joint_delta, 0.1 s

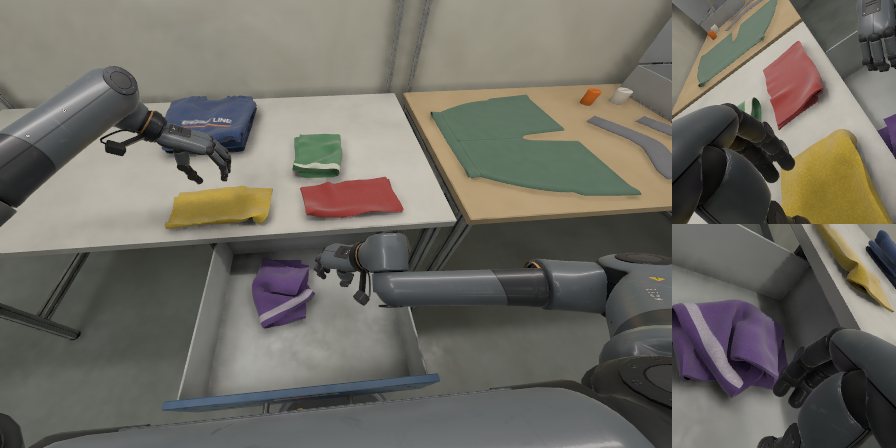R joints 37 58 -77 128 24 -44 38, 414 -26 770, 1 2 -100, 59 81 2, 37, tips 17 21 123, 26 74 124, 6 74 124, -15 74 121. L joints 57 65 -46 80 113 -75 -58, 626 262 946, 0 -3 -100, -19 98 -3, 42, tips 17 -18 124, 26 -76 125, 6 -76 125, -15 -76 121. Torso joints 617. Base. Head -5 52. Camera 125 -6 1365, 61 -5 -79, -9 -100 0

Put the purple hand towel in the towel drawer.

R475457505482431454571501t500499500i500500500m500500500r500500500 L499499500499500501499501t500500500i500500500r500499500 T501 B500500500
